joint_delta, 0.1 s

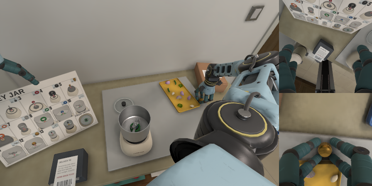R joints 84 95 -133 57 -58 52 -23, 208 -719 28, 0 0 -100, -89 45 0, 15, tips 19 -16 131, 19 16 131, -19 16 131, -19 -16 131. L joints 111 -13 -105 22 -64 102 -56, 577 0 381, 0 0 -100, 0 -100 0, 112, tips 19 66 131, 19 -66 131, -19 -66 131, -19 66 131. Torso joints 817. Base. Head -46 46. Camera 109 -62 658, 48 -50 -72, -72 -69 0

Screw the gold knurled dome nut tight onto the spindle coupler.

R500500500500499500500488t500506500i500494500m500495500r500505500 L500500500501500500500500 B500500500
